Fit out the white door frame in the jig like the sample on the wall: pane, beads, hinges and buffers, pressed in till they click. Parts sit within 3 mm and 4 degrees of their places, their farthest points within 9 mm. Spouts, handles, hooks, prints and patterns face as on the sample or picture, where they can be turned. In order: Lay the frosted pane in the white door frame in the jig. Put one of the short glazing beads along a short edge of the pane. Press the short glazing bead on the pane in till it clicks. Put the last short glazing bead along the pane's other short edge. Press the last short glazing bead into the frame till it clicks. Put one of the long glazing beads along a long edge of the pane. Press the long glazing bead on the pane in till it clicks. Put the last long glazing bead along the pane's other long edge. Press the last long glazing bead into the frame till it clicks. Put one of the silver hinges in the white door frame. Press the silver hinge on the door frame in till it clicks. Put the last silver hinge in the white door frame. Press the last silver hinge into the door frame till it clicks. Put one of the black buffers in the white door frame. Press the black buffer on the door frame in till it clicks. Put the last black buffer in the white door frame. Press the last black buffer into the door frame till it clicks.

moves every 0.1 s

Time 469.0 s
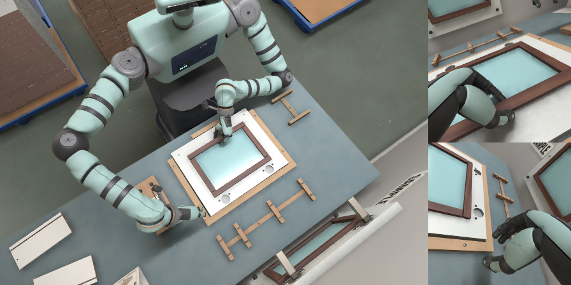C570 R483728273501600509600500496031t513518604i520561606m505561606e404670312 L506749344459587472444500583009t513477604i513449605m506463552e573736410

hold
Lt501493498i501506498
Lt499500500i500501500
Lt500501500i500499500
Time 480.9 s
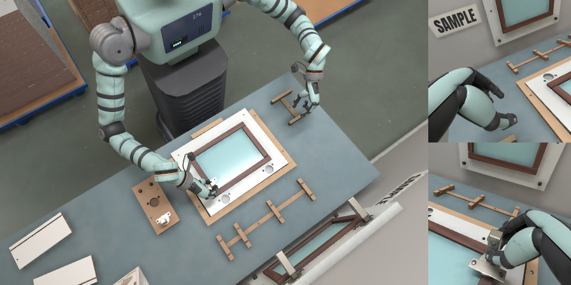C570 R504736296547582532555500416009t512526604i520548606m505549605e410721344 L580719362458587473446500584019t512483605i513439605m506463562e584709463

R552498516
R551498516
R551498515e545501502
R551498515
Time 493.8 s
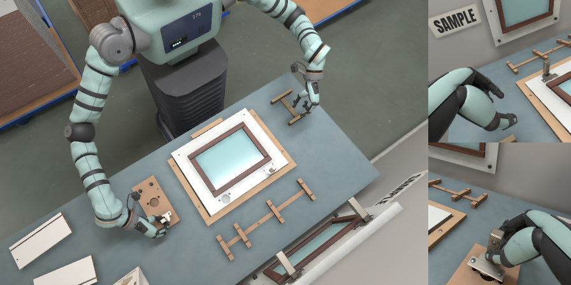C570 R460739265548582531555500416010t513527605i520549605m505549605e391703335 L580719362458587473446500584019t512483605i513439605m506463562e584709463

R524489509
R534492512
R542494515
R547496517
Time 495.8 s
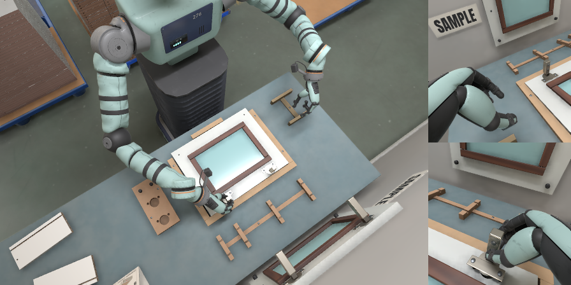C570 R515740283548582532555500416009t513527605i520549605m506549605e420710331 L580719362458587473446500584019t512483605i513439605m506463562e584709463

R499499500499499502500
R498501500499499503500
R498502500
R499503500
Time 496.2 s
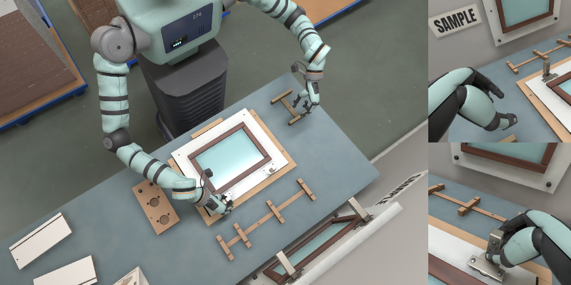C570 R514742283546583531555501417009t513527605i520549605m506549605e420710331 L580719362458587473446500584019t512483605i513439605m506463562e584709463

R499503501
R499502501
hold
R499499501
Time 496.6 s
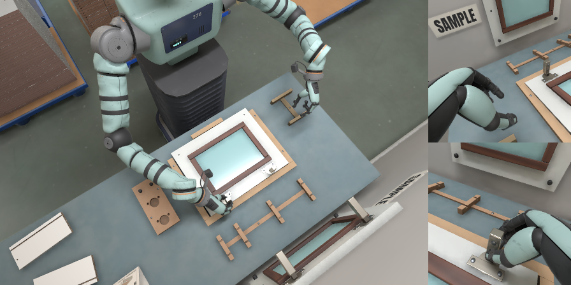C570 R514743283546583531555501417009t513527605i520549605m506549605e420710331 L580719362458587473446500584019t512483605i513439605m506463562e584709463

R499499501
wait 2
Rt501510497i499496499m499493497
Rt500504499i500499500m500498499
Rt500499500i500501500m500501500
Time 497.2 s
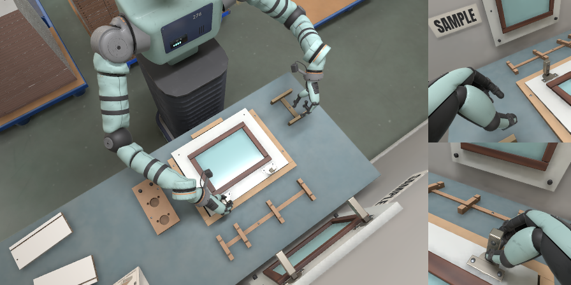C570 R514743283546583531555501417011t513526605i520549605m505549605e420710331 L580719362458587473446500584019t512483605i513439605m506463562e584709463

Rt500499500i500501500m500501500
Rt500498500i500502500m500502500
Rt500498500i500503500m500502500
Rt500495500i500506500m500506500
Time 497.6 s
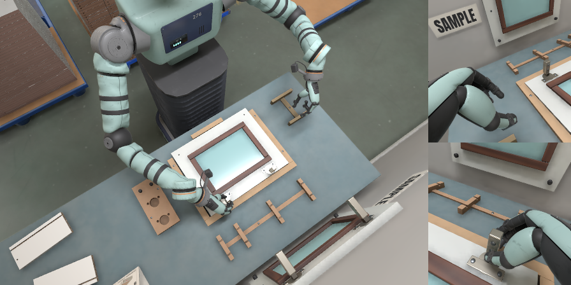C570 R514743283546583531555501417016t513524605i520552605m506552605e420710331 L580719362458587473446500584019t512483605i513439605m506463562e584709463

Rt500495500i500507500m500508500
hold
Rt500498499
hold
hold
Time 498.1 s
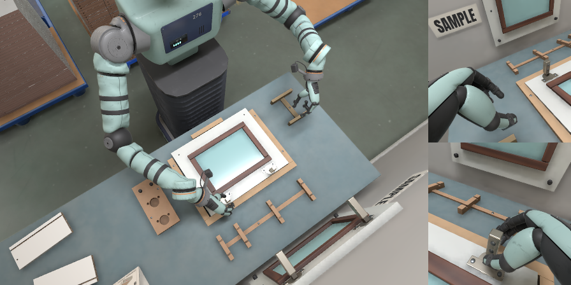C570 R514743283546583531555501417027t513519604i520558605m506559605e420710331 L580719362458587473446500584019t512483605i513439605m506463562e584709463

R500499501499500501500
R500500500498500502500
R500500500498500503500
R500502500497500504500
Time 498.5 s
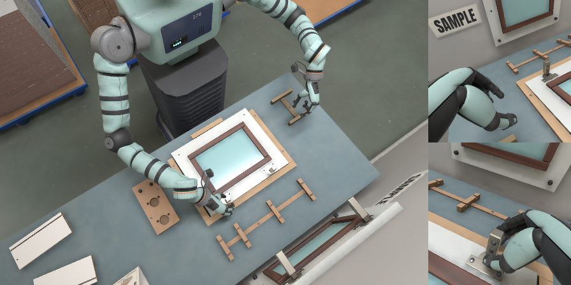C570 R515744283543585530555501417027t513519604i520558605m506559605e421710331 L580719362458587473446500584019t512483605i513439605m506463562e584709463

R500504500496500504500
R500505501497500503500t500501500
R499507501
R499508500
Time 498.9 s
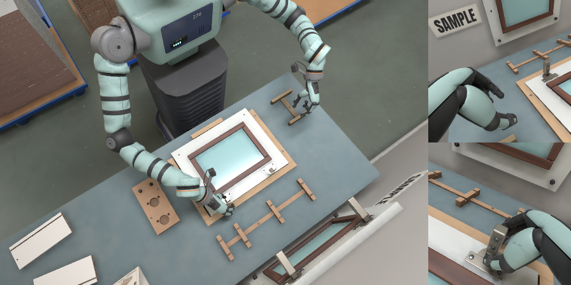C570 R515747283539588526555500417027t513520604i520558605m506559605e422711331 L580719362458587473446500584019t512483605i513439605m506463562e584709463

R499507500
R498509500
R499512500
R500513500t496499501
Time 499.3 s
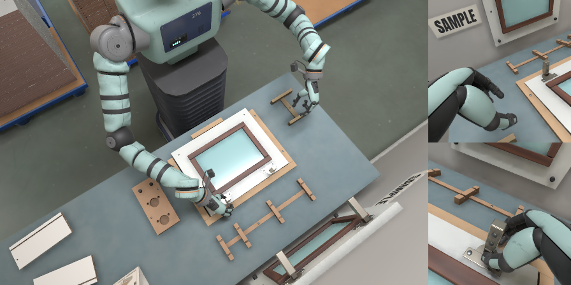C570 R514748282540588526555500417026t517520604i520558605m506559605e422711331 L580718363458587473446500584019t512483605i513439605m506463562e584709462

R501513501499500501500t494499501
Rt492500501
Rt491499501
Rt490499501
Rt488499501
Rt488499501
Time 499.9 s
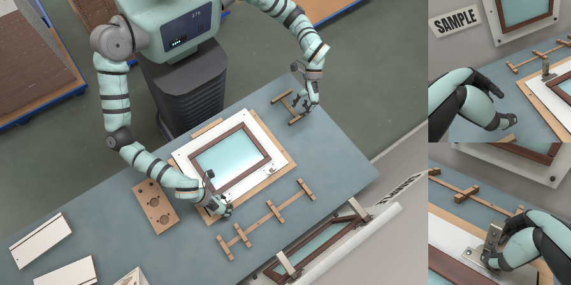C570 R514748282539588527556500417026t517520604i520558605m506559605e423710331 L580718363458587473446500584019t512483605i513439605m506463562e584709462

R501510501t487499501
R500507501t486499500
R497501499
R494494497t486498499
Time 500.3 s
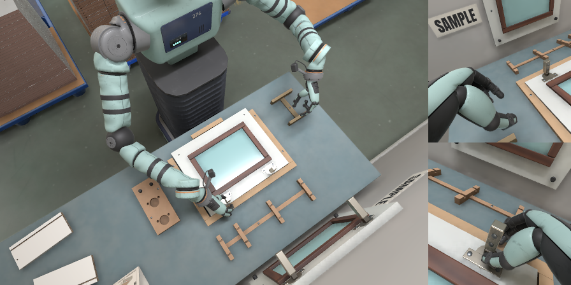C570 R514748282539588527556501417026t515520605i520558605m506559605e422710331 L581719363458587473445500584019t512483605i513439605m506463562e584709462

R489484494
R485476494
R481475495500499499500t506500500
R478477496501498498500t509501500
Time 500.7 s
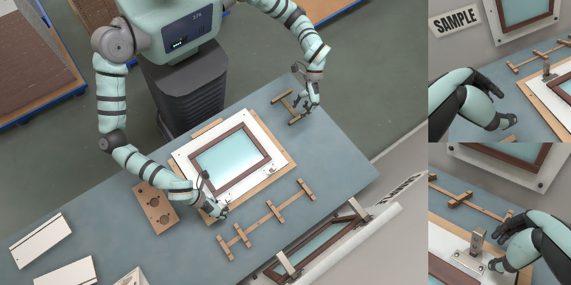C570 R508740279539588526556500417028t503519604i520558605m506559605e416707329 L580719362458587473446500584019t512483605i513439605m506463562e584709463

R474480498502497497500t509501500
R472483499502497497500
R473487500502497497500
R476490500503497497500
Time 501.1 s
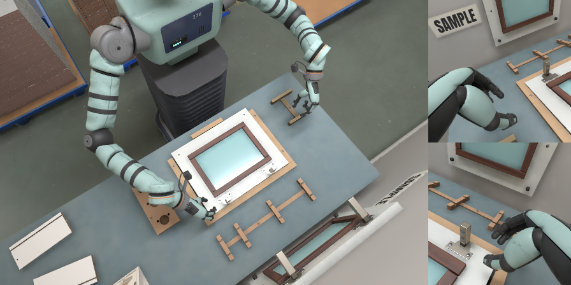C570 R496732278541586530559500419027t512520605i520558605m506559605e406704329 L580719362458587473446500584019t512483605i513439605m506463562e584709463

R482493501502497498500
R489495502501498499500
R495496501501499499500
hold
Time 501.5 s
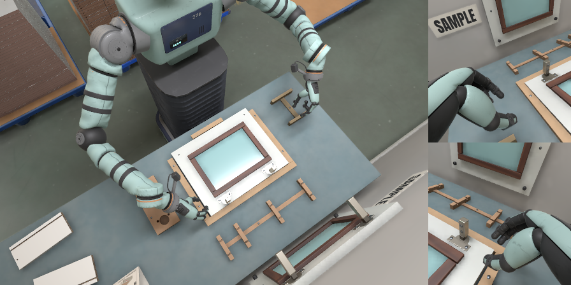C570 R491730278543584533562500421027t512520605i520558605m506559605e402703330 L580719362458587473446500584019t512483605i513439605m506463562e584709463

hold
hold
Rt500499500i499502500m500499499
Rt500493501i498509502m499492495
Rt500482501i497520501m499484482
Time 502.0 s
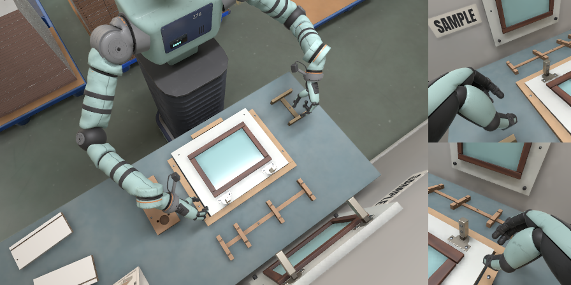C570 R491730278543584534562500421028t512519605i520561606m505557604e402703330 L580719362458587473446500584019t512483605i513439605m506463562e584709463

Rt500474500i496526499m499479467
Rt501476498i495521497m500486465
Ri497512497m500495479
Ri497504498m501498491
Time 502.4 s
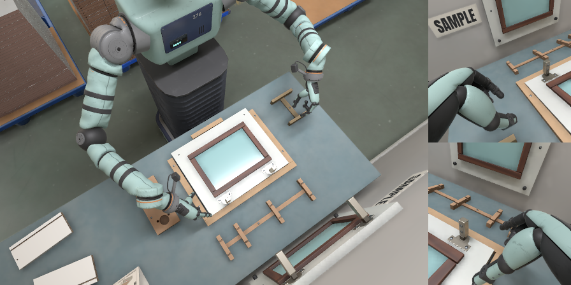C570 R491730278543584534562500421058t513492604i515587605m505537567e402703330 L580719362458587473446500584019t512483605i513439605m506463562e584709463

Rm501500495
hold
R496499502t500505501i499495500
R490500504500499500500t500511501i500490500
